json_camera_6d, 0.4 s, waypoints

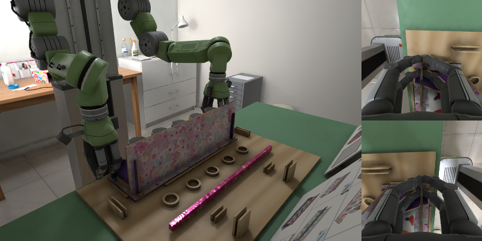R -196 128 620, 2 91 41, -71 -27 65, 0, tips 19 -5 146, 18 8 146, -18 7 147, -18 -9 146. L 129 -5 919, 0 92 39, 71 28 -64, 3, tips 18 11 145, 18 -8 144, -18 -9 145, -18 9 145. Base. Camera 1257, -1 -92 -40
{"right": {"position": [-0.196, 0.128, 0.620], "rotation": [-0.703, 0.298, -0.645, -0.711, -0.275, 0.647], "gripper": 0.000, "thumb": [0.019, -0.005, 0.146], "index": [0.018, 0.008, 0.146], "middle": [-0.018, 0.007, 0.147], "ring": [-0.018, -0.009, 0.146]}, "left": {"position": [0.129, -0.005, 0.919], "rotation": [0.700, -0.277, 0.658, 0.714, 0.278, -0.643], "gripper": 0.003, "thumb": [0.018, 0.011, 0.145], "index": [0.018, -0.008, 0.144], "middle": [-0.018, -0.009, 0.145], "ring": [-0.018, 0.009, 0.145]}, "base": [0.000, 0.000, 0.000]}

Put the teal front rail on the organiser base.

{"right": {"position": [-0.195, 0.128, 0.620], "rotation": [-0.703, 0.298, -0.646, -0.711, -0.275, 0.647], "gripper": 0.000, "thumb": [0.019, -0.003, 0.145], "index": [0.018, 0.005, 0.144], "middle": [-0.018, 0.002, 0.144], "ring": [-0.018, -0.004, 0.145]}, "left": {"position": [0.129, -0.005, 0.919], "rotation": [0.700, -0.278, 0.658, 0.714, 0.278, -0.643], "gripper": 0.000, "thumb": [0.018, 0.007, 0.143], "index": [0.018, -0.003, 0.142], "middle": [-0.018, -0.001, 0.142], "ring": [-0.018, 0.001, 0.142]}, "base": [0.000, 0.000, 0.000]}
